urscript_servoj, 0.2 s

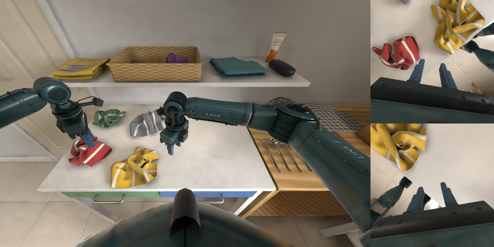R joints 77 10 -86 89 -102 87 21, 432 42 975, 0 7 -100, 84 -54 -4, 41. L joints 69 69 -68 105 83 -94 -23, 433 357 1020, 0 0 -100, -84 -54 0, 37. Torso joints 472. Base. Head 0 43. Camera 112 0 1405, 73 0 -68, 0 -100 0
servoj([1.3505, 0.1731, -1.5060, 1.5499, -1.7748, 1.5207, 0.3651]) # right
rq_move(160) # right
servoj([1.2091, 1.1964, -1.1879, 1.8289, 1.4555, -1.6459, -0.4017]) # left
rq_move(170) # left
set_torso([0.472])
set_base([0.000, 0.000, 0.0000])
set_head([-0.0004, 0.7503])

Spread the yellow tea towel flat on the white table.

servoj([1.3327, 0.0764, -1.5385, 1.4471, -1.7981, 1.4781, 0.2028]) # right
servoj([1.2027, 1.1971, -1.1898, 1.8030, 1.4490, -1.6359, -0.5693]) # left
set_base([0.000, 0.000, 0.0001])
set_head([0.0022, 0.7476])
